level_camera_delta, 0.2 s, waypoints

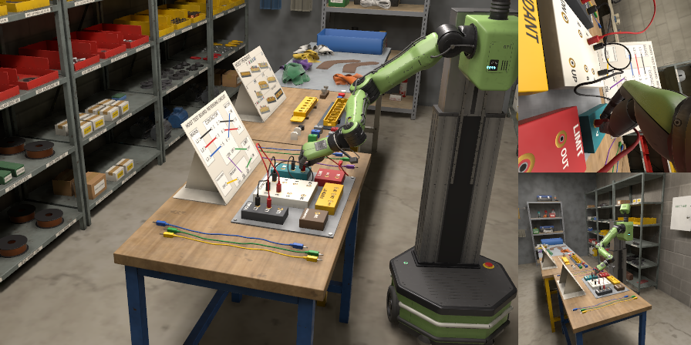R 171 817 1958, -31 77 56, -94 -15 -31, 0, tips 10 36 124, 16 57 126, 6 45 63, -10 44 55. Base. Camera 1676, 0 40 92, 100 -1 0

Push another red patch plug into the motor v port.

R500501500500500500501t499499500i499503500m500500500r500499500 B500500500
